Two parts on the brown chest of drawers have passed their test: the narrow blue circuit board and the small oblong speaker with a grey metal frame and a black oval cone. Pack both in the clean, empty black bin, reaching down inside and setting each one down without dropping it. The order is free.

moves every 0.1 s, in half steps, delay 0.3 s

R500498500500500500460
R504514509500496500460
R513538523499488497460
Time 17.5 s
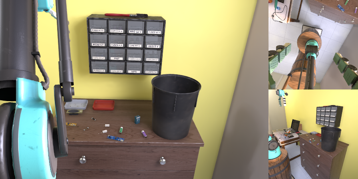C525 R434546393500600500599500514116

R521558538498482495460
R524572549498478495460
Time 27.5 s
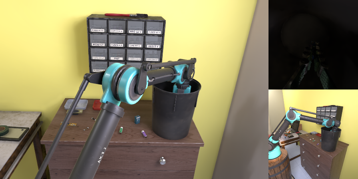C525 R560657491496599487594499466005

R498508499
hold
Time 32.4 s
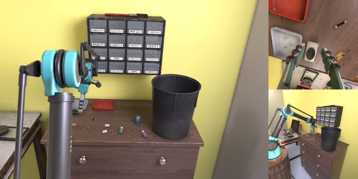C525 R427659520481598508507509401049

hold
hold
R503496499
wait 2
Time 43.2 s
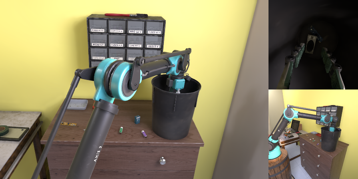C525 R552637497498600500531501405051

R495398488505500496500
R497398489506500497500
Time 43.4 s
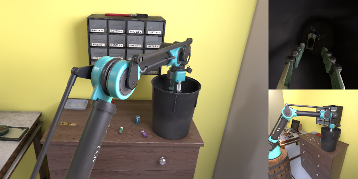C525 R552626496499600502531502405051

R495398488506500497500
R495396488505500496500
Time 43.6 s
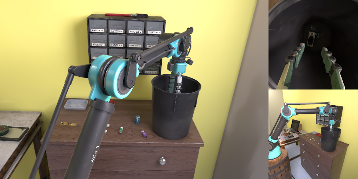C525 R552615495501600503531503405051

R495400488505500496500
R494414490
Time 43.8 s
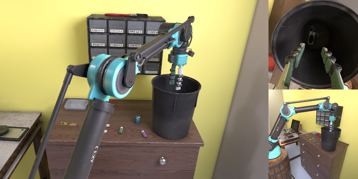C525 R551604494502600506531505405051

R496430491504500497500
R497460496
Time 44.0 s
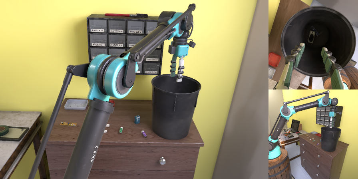C525 R551594493503600507531506405051

hold
hold
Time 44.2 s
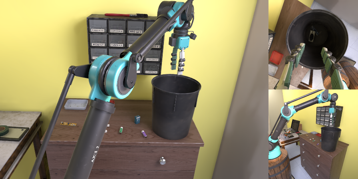C525 R551586492504600508531506405051

hold
R497496496
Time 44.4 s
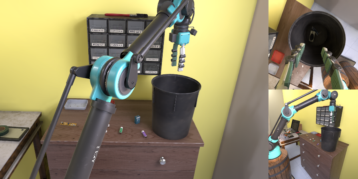C525 R551585492504600508531507405051

hold
hold
hold
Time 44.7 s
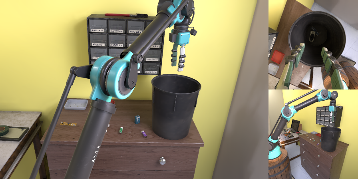C525 R550585492504600508531507405051

hold
hold
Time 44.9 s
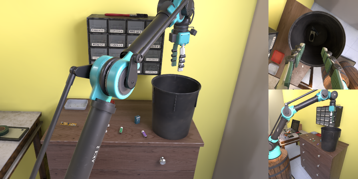C525 R550585492504600508531507405051

hold
hold
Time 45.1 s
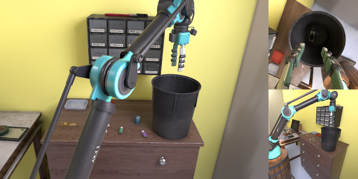C525 R551585492504600508531507405051

hold
hold
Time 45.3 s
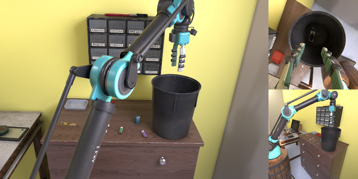C525 R551585492504600508531507405051

hold
hold
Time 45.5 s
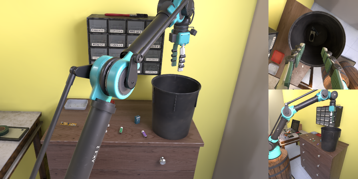C525 R551585492504600508531507405051

done
